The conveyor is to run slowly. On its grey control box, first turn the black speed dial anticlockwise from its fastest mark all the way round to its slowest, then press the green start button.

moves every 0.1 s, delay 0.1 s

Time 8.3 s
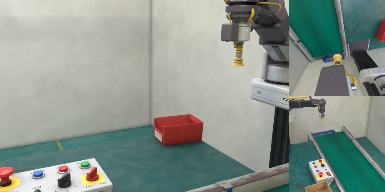C513 R551521416500600500458500591040e564480436

hold
R492502499
R480505498
R466509496
R456512495
R449515494
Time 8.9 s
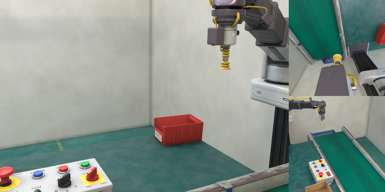C513 R539524414500600500458500591040e553483434

R447515494
R448515494
R447516495
R448517495
R448518494
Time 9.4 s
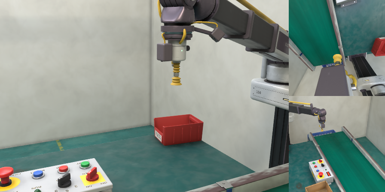C513 R511533411500600500458500591040e527490430

R449518494
R448519494
R448521495
R449521494
R450522494
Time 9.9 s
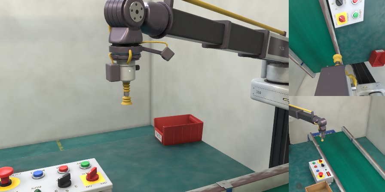C513 R484543408500600500458500591040e502498426

R451524494
R452526495
R454528495
R456531495
R458535496
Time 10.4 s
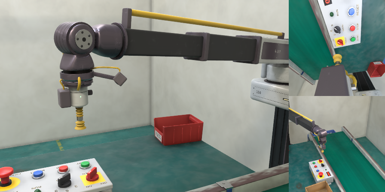C513 R460557406500600500458500591040e478511422

R465537496
R474536497
R484531499
R492524499
R498514500
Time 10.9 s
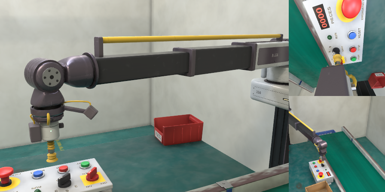C513 R447574404500600500458500591040e467524420

hold
hold
R500501500
R501510500
R501518501
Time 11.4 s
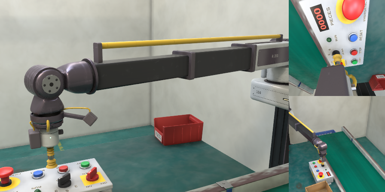C513 R447576404500600500458500591040e467528420

R501520500
R501516499
R503509497
R505504494
R505501493
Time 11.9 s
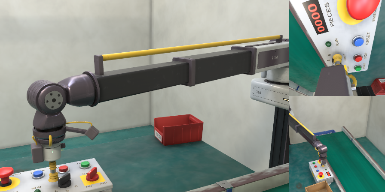C513 R448584404500600500458500591040e468535419

R506501491
R507501492
R508500493
R508499496
R509500497
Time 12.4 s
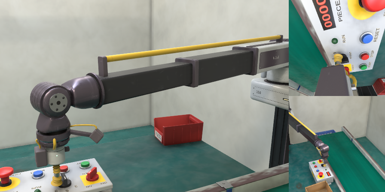C513 R451584400500600500458500591040e470535417

R510500499
R511500501
R508500502
R506500502
R503500501
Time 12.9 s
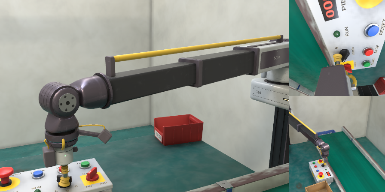C513 R456584400500600500458500591040e475535416

hold
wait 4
R499499501
hold
hold
hold
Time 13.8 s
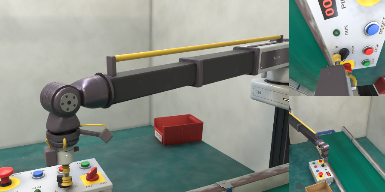C513 R456584400500600500458500591040e475535417

hold
R499492499
R499483498
R500480501
R502481508
R504484519
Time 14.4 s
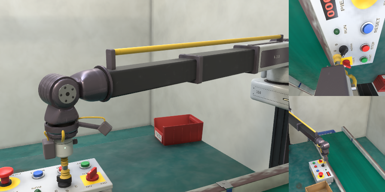C513 R456579400500600500458500591040e475530417

R505487528
R507493534
R507498538
R507504537
R506510533
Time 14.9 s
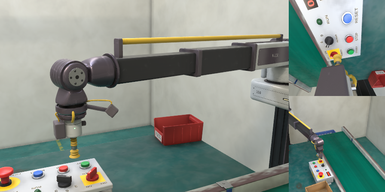C513 R459574415500600500458500591040e478526430

R504515525
R503517518
R502517510
R502517505
R500516502
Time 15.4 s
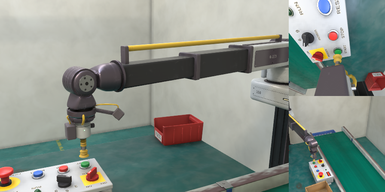C513 R461582427500600500458500591040e481534442

R500514501
R500513500
R500511500
R500507500
hold
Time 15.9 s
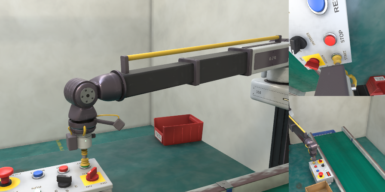C513 R461588428500600500458500591040e481538442

hold
hold
R501490499
R501476500
R503462501
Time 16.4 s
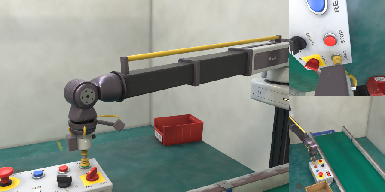C513 R461585427500600500458500591040e481535442

R505453503
R508451506
R510454508
R511463509
R511473508
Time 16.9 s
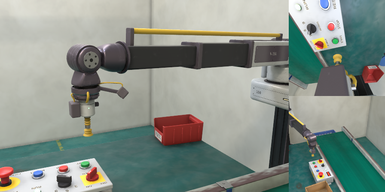C513 R465562430500600500458500591040e486514445

R507487505
hold
hold
hold
hold
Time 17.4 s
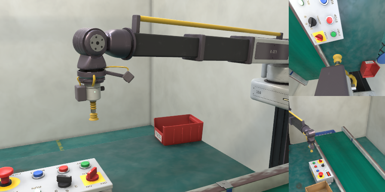C513 R467557432500600500458500591040e487511447

hold
hold
R501500499
hold
hold
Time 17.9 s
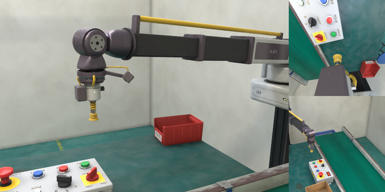C513 R467557431500600500458500591040e487511446

hold
hold
hold
hold
hold
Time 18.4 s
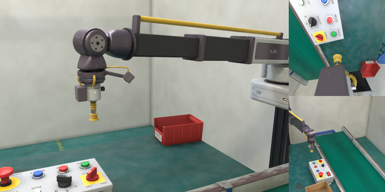C513 R467557431500600500458500591040e487511446

hold
hold
hold
hold
hold
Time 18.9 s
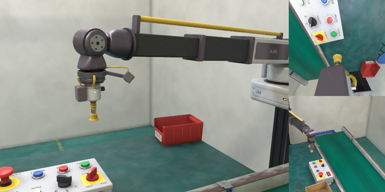C513 R467557431500600500458500591040e487511446

hold
hold
hold
hold
